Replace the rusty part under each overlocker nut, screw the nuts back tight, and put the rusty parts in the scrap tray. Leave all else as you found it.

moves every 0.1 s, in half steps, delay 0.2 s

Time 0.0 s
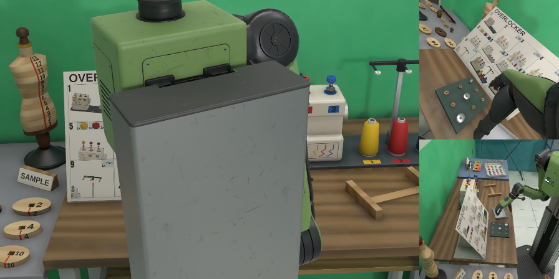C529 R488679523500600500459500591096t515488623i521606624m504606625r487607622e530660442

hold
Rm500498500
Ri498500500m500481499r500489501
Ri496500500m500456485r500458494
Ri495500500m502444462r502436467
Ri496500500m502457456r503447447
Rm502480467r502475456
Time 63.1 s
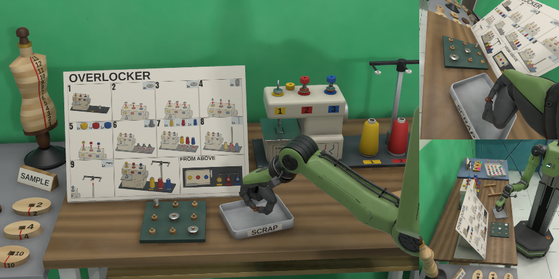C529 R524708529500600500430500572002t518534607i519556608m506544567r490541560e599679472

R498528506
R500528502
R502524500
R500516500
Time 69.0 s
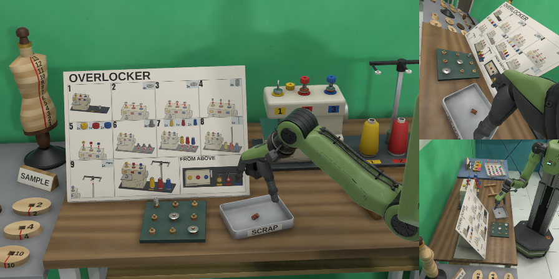C529 R523691531500600500432500573072t515488623i515606624m506543574r490540566e596673476

R500456500e500456500
R500456500e500456500
R500458500e500458500
R500458500e500458500
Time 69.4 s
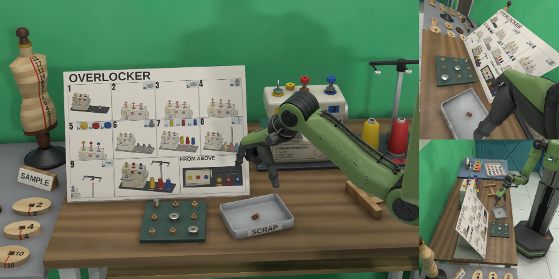C529 R523681531500600500432500573072t515488623i515606624m506543574r490540566e596663476

R500458500e500458500
R498458500e500458498
R500462500e502458498
R500474500e504462496
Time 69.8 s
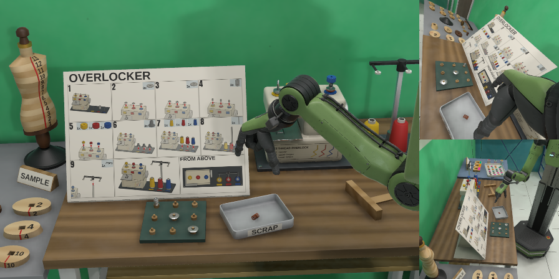C529 R523672531500600500432500573072t515488623i515606624m506543574r490540566e596655476

hold
hold
hold
hold
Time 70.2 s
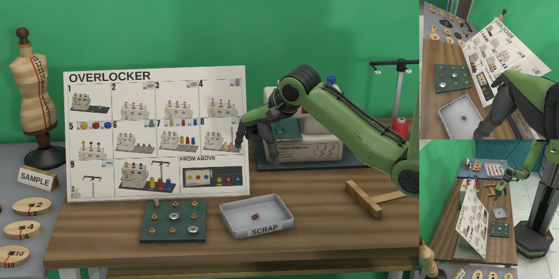C529 R523668531500600500432500573072t515488623i515606624m506543574r490540566e596647476

hold
hold
B506500505
B515500513
B526501522
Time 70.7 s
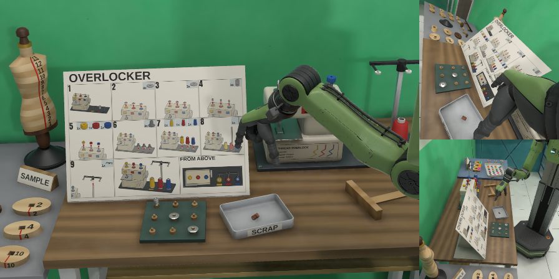C529 R523668531500600500432500573072t515488623i515606624m506543574r490540566e596648476

R492504503 B535501530
B545501538
R494502499 B553502544
R496500499 B560503551
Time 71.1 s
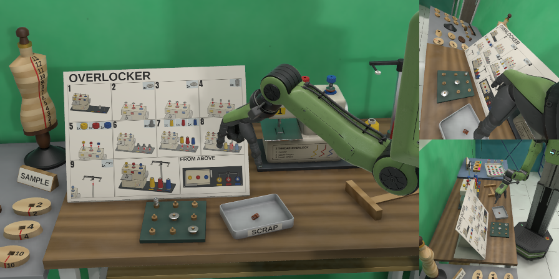C529 R509668532500600500428500570072t515488623i515606624m506543574r490540566e585648481

R496500499500500500500 B565503555
B569504557
B571504560
B573504561
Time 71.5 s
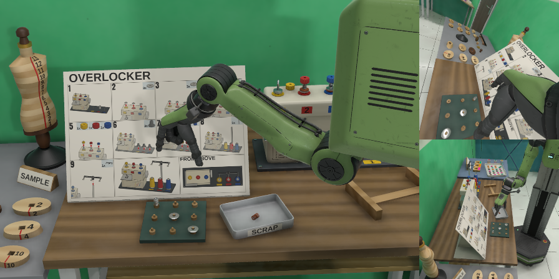C529 R473668531500600500419500559072t515488623i515606624m506543574r490540566e555648491

R499500497 B572504559
B569504558
B565504555
B561503550
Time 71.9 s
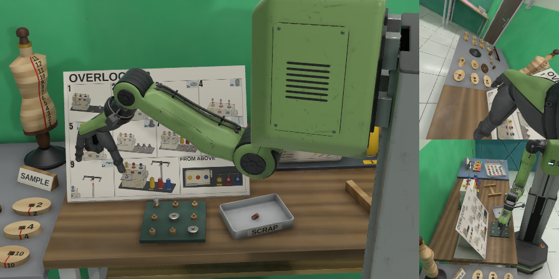C529 R428668523500600500410500544072t515488623i515606624m506543574r490540566e516648498

B555503544
B547502538
B538502531
B528501522
